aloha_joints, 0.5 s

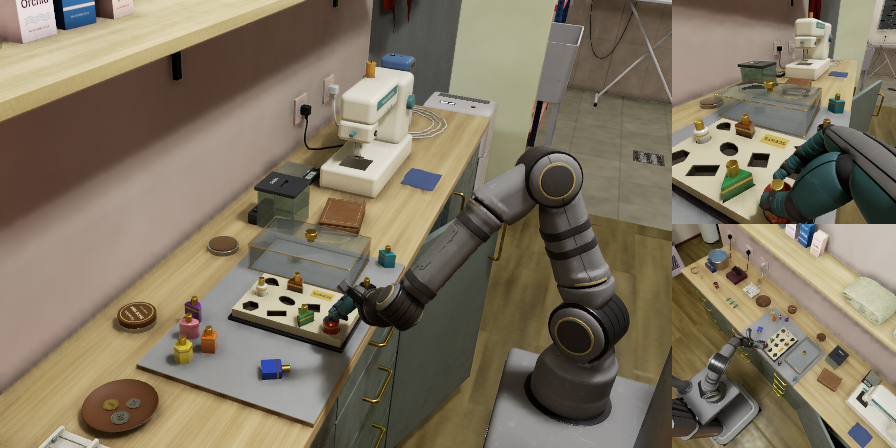R joints 23 21 48 127 86 -60 11, 503 27 76, 70 7 -71, 8 -100 -1, 6, tips 13 26 105, 13 52 106, 6 37 54. Torso joints 521. Base. Camera 159 1012 845, 29 -83 -48, -93 -36 6
[0.395, 0.373, 0.831, 2.222, 1.505, -1.056, 0.196, 0.08, 0.013, 0.026, 0.105, 0.013, 0.052, 0.106, 0.006, 0.037, 0.054, 0.521, 0.000, 0.000, 0.000]

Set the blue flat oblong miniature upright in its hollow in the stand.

[0.414, 0.393, 0.822, 2.165, 1.256, -0.806, 0.093, 0.20, 0.013, 0.020, 0.105, 0.012, 0.058, 0.106, 0.005, 0.037, 0.061, 0.521, 0.000, 0.000, 0.000]
